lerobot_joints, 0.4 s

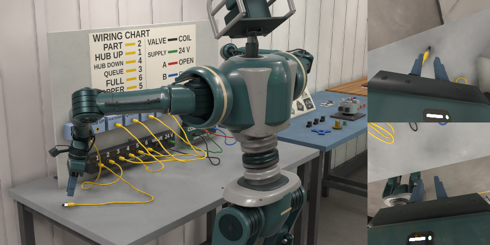R joints 94 75 -82 125 -70 108 -127, 299 -307 277, -26 0 -97, 1 -100 0, 28. L joints 90 53 -120 89 -106 62 -77, 499 378 56, 13 22 -97, 86 -51 0, 28. Torso joints 494. Base. Camera -870 1281 723, 66 -71 -26, -73 -68 -1
{"right_j1.pos": 94.1, "right_j2.pos": 74.7, "right_j3.pos": -82.4, "right_j4.pos": 124.7, "right_j5.pos": -70.1, "right_j6.pos": 108.2, "right_j7.pos": -126.8, "right_grip.pos": 25, "left_j1.pos": 89.9, "left_j2.pos": 53.1, "left_j3.pos": -120.2, "left_j4.pos": 88.7, "left_j5.pos": -105.9, "left_j6.pos": 62.3, "left_j7.pos": -77.3, "left_grip.pos": 25, "t1.pos": 493.6, "forward.pos": 0.0, "left.pos": 0.0, "turn_left.pos": 0.0}

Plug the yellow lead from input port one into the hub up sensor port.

{"right_j1.pos": 94.1, "right_j2.pos": 74.7, "right_j3.pos": -82.4, "right_j4.pos": 124.6, "right_j5.pos": -70.2, "right_j6.pos": 108.2, "right_j7.pos": -126.9, "right_grip.pos": 25, "left_j1.pos": 87.3, "left_j2.pos": 54.2, "left_j3.pos": -121.3, "left_j4.pos": 89.4, "left_j5.pos": -109.2, "left_j6.pos": 56.4, "left_j7.pos": -86.6, "left_grip.pos": 24, "t1.pos": 493.6, "forward.pos": 0.0, "left.pos": 0.0, "turn_left.pos": 0.0}
